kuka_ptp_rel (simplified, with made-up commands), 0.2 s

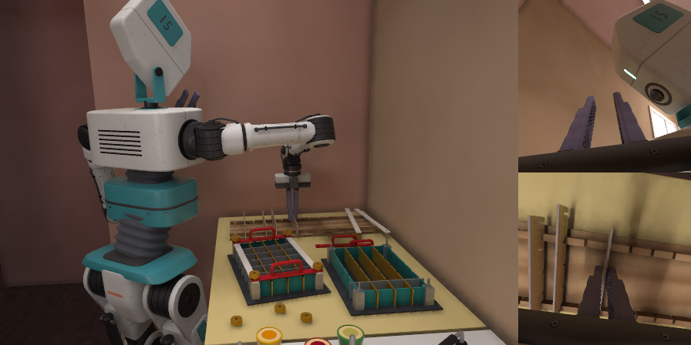R joints 95 53 -113 98 -89 72 12, 467 -291 864, 0 0 -100, 54 -84 0, 10. L joints 13 11 -31 139 -49 33 -52, 233 -26 1330, -14 -65 74, -92 36 14, 30. Torso joints 383. Base. Camera -838 -883 1347, 85 48 -21, 48 -87 -3

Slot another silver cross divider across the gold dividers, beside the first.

R: GRIP(0.4)
